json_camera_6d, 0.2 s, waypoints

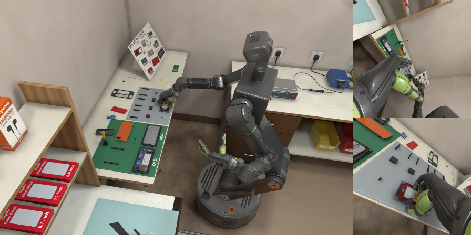R -78 -74 1763, -4 77 64, -98 -15 12, 17, tips 17 24 107, 17 68 108, 6 44 63, -10 43 56, -22 42 51. L 167 99 1228, -19 -86 48, 95 -28 -14, 96, tips 15 12 123, 21 -106 124, 4 -106 125, -13 -107 122, -28 -104 102. Base. Camera 1193, 2 -71 -70
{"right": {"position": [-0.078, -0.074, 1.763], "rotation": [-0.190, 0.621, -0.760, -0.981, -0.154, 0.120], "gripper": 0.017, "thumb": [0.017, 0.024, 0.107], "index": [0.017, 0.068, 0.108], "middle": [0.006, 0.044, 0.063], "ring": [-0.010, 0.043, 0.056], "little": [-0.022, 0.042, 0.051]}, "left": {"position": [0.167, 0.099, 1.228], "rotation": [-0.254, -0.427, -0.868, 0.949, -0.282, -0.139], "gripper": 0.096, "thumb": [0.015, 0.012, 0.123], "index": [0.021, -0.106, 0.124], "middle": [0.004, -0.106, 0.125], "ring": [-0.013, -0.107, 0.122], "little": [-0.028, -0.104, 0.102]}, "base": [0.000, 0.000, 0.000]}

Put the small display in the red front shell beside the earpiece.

{"right": {"position": [-0.078, -0.074, 1.763], "rotation": [-0.190, 0.621, -0.760, -0.981, -0.154, 0.120], "gripper": 0.015, "thumb": [0.018, 0.024, 0.107], "index": [0.017, 0.067, 0.108], "middle": [0.006, 0.045, 0.063], "ring": [-0.010, 0.044, 0.056], "little": [-0.021, 0.041, 0.051]}, "left": {"position": [0.167, 0.099, 1.228], "rotation": [-0.254, -0.427, -0.868, 0.949, -0.282, -0.139], "gripper": 0.096, "thumb": [0.015, 0.012, 0.123], "index": [0.021, -0.106, 0.124], "middle": [0.004, -0.106, 0.125], "ring": [-0.013, -0.107, 0.122], "little": [-0.028, -0.104, 0.102]}, "base": [0.000, 0.000, 0.000]}
